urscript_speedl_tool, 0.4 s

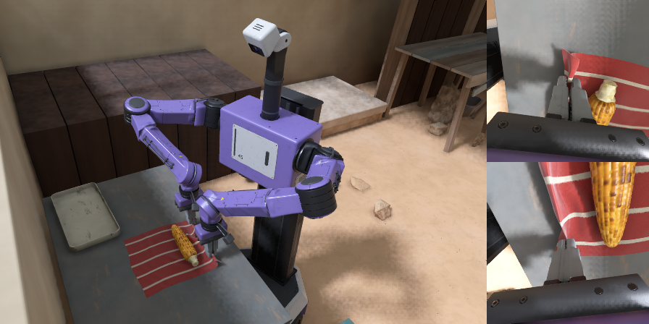R -138 956 990, 1 100 0, -86 1 -51, 1. L -53 957 843, 0 100 0, -86 0 -51, 8. Base. Camera 993, 3 57 82, 100 -6 0

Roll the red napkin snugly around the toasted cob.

speedl(in_tool([0.000, 0.124, -0.046, 0.29, -0.01, 0.00]), a=5) # right
rq_move(252) # right
speedl(in_tool([0.001, 0.123, -0.046, 0.31, 0.01, 0.00]), a=5) # left
rq_move(236) # left
set_base([0.000, 0.000, 0.000])
